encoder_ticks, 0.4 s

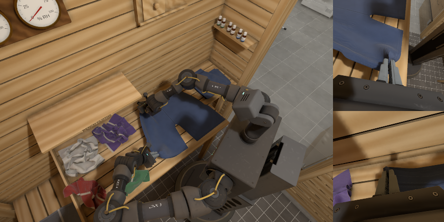R joints 88 -2 -119 68 -62 -42 -1, 720 -84 71, 75 -22 -63, -28 -96 0, 5. L joints 93 51 -113 118 -39 21 -130, 404 168 108, -22 -65 -73, -95 33 0, 5. Torso joints 720. Base. Camera 161 459 1189, 28 -45 -85, -83 -56 2
3053,2024,698,2821,1346,1566,2033,5,3101,2626,767,3392,1607,2287,574,5,720,0,0,2048

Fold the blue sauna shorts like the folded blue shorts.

3087,2070,713,2905,1314,1552,2060,0,3146,2594,798,3462,1618,2261,697,0,720,0,0,2048
